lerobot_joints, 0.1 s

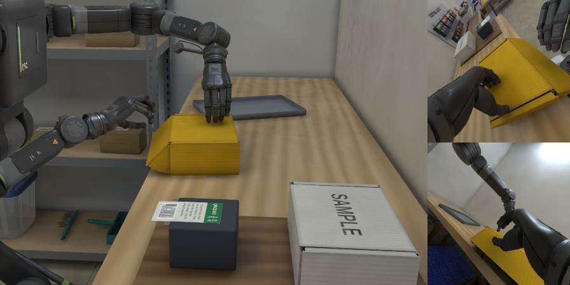R joints -2 23 -42 129 -14 -16 26, 358 41 906, 63 57 -53, 39 36 85, 34, tips 15 36 125, 21 87 125, 4 84 125, -13 51 122, -28 53 110. L joints 93 31 -96 76 -61 57 130, 536 71 918, 1 0 -100, -7 100 0, 61, tips 15 -9 125, 21 -84 125, 3 -86 125, -12 -86 122, -28 -88 109. Torso joints 270. Base. Camera 590 -1313 1302, -3 95 -32, 100 3 1
{"right_j1.pos": -1.8, "right_j2.pos": 23.3, "right_j3.pos": -41.8, "right_j4.pos": 129.1, "right_j5.pos": -13.7, "right_j6.pos": -15.5, "right_j7.pos": 26.3, "right_grip.pos": 36, "right_thumb_x.pos": 15.4, "right_thumb_y.pos": 36.0, "right_thumb_z.pos": 124.7, "right_index_x.pos": 20.9, "right_index_y.pos": 86.9, "right_index_z.pos": 125.3, "right_middle_x.pos": 4.0, "right_middle_y.pos": 83.9, "right_middle_z.pos": 125.2, "right_ring_x.pos": -12.6, "right_ring_y.pos": 51.1, "right_ring_z.pos": 121.6, "right_little_x.pos": -27.6, "right_little_y.pos": 53.2, "right_little_z.pos": 109.6, "left_j1.pos": 93.0, "left_j2.pos": 31.2, "left_j3.pos": -96.0, "left_j4.pos": 76.5, "left_j5.pos": -61.3, "left_j6.pos": 57.1, "left_j7.pos": 129.8, "left_grip.pos": 63, "left_thumb_x.pos": 14.8, "left_thumb_y.pos": -9.2, "left_thumb_z.pos": 125.0, "left_index_x.pos": 21.3, "left_index_y.pos": -84.3, "left_index_z.pos": 125.0, "left_middle_x.pos": 3.4, "left_middle_y.pos": -85.6, "left_middle_z.pos": 125.5, "left_ring_x.pos": -12.4, "left_ring_y.pos": -85.7, "left_ring_z.pos": 121.7, "left_little_x.pos": -27.6, "left_little_y.pos": -87.7, "left_little_z.pos": 109.2, "t1.pos": 270.2, "forward.pos": 0.0, "left.pos": 0.0, "turn_left.pos": 0.0}

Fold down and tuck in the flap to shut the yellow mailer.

{"right_j1.pos": -1.6, "right_j2.pos": 23.4, "right_j3.pos": -41.8, "right_j4.pos": 129.1, "right_j5.pos": -13.6, "right_j6.pos": -15.6, "right_j7.pos": 26.4, "right_grip.pos": 31, "right_thumb_x.pos": 15.4, "right_thumb_y.pos": 41.0, "right_thumb_z.pos": 124.7, "right_index_x.pos": 20.9, "right_index_y.pos": 87.1, "right_index_z.pos": 125.3, "right_middle_x.pos": 4.0, "right_middle_y.pos": 84.0, "right_middle_z.pos": 125.3, "right_ring_x.pos": -12.6, "right_ring_y.pos": 51.5, "right_ring_z.pos": 121.6, "right_little_x.pos": -27.6, "right_little_y.pos": 53.0, "right_little_z.pos": 109.5, "left_j1.pos": 92.2, "left_j2.pos": 31.2, "left_j3.pos": -96.2, "left_j4.pos": 76.3, "left_j5.pos": -61.3, "left_j6.pos": 56.8, "left_j7.pos": 129.4, "left_grip.pos": 66, "left_thumb_x.pos": 15.8, "left_thumb_y.pos": -8.1, "left_thumb_z.pos": 125.0, "left_index_x.pos": 21.2, "left_index_y.pos": -84.3, "left_index_z.pos": 125.0, "left_middle_x.pos": 2.6, "left_middle_y.pos": -89.6, "left_middle_z.pos": 126.6, "left_ring_x.pos": -12.4, "left_ring_y.pos": -85.7, "left_ring_z.pos": 121.7, "left_little_x.pos": -27.6, "left_little_y.pos": -87.1, "left_little_z.pos": 109.2, "t1.pos": 269.9, "forward.pos": 0.1, "left.pos": 0.1, "turn_left.pos": 0.0}
